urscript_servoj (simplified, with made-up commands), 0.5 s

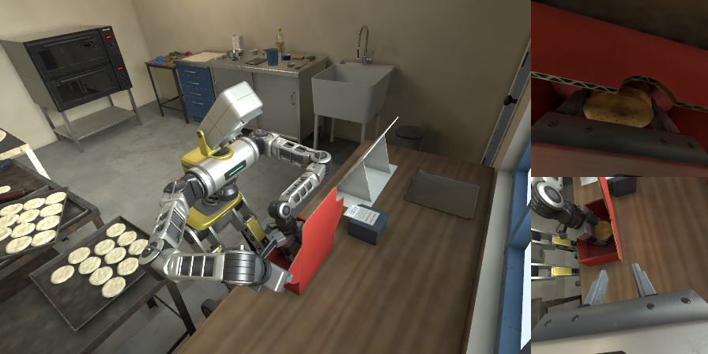R joints 95 50 -69 65 -60 102 -66, 511 -268 225, -2 61 -79, 100 3 0, 43. L joints 86 6 -94 98 -119 89 -85, 440 -50 19, 41 2 -91, -4 100 1, 92. Torso joints 301. Base. Camera 817 -629 865, -54 61 -57, 78 61 -9
right: servoj([1.6499, 0.8764, -1.2007, 1.1367, -1.0528, 1.7748, -1.1543])
right: rq_move(155)
left: servoj([1.4951, 0.1037, -1.6412, 1.7086, -2.0736, 1.5453, -1.4763])
left: rq_move(42)
set_torso([0.301])
set_base([0.000, 0.000, 0.0000])

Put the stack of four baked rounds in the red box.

right: servoj([1.6495, 0.8779, -1.2003, 1.1391, -1.0524, 1.7742, -1.1536])
left: servoj([1.5350, 0.1052, -1.6069, 1.7164, -2.0271, 1.5777, -1.4885])
left: rq_move(0)
set_base([0.000, 0.000, 0.0003])
